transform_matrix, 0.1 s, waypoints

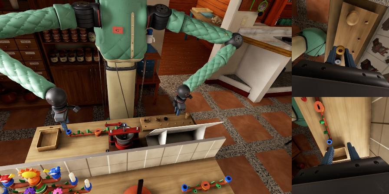R 560 -372 212, 0 0 -100, 100 0 0, 43. L 433 365 83, 0 0 -100, 100 0 0, 25. Base. Camera 1236 -126 975, -73 21 -65, 21 97 9
right matrix: 0.005 1.000 -0.001 0.560 1.000 -0.005 0.001 -0.372 0.001 -0.001 -1.000 0.212; gripper: 0.043
left matrix: 0.005 1.000 -0.002 0.433 1.000 -0.005 0.002 0.365 0.002 -0.002 -1.000 0.083; gripper: 0.025
base: 0.000 0.000 0.000

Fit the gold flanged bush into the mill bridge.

right matrix: 0.008 1.000 0.001 0.560 1.000 -0.008 0.002 -0.373 0.002 0.001 -1.000 0.212
left matrix: 0.005 1.000 -0.001 0.459 1.000 -0.005 -0.002 0.311 -0.002 -0.001 -1.000 0.134; gripper: 0.017
base: 0.000 0.000 0.001
